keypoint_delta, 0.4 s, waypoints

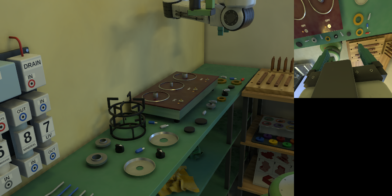R 419 304 1742, 0 100 0, 52 0 86, 94. Base. Camera 658, -2 37 93, 100 6 0

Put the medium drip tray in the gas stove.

R458520458520500534479500465 B500500500
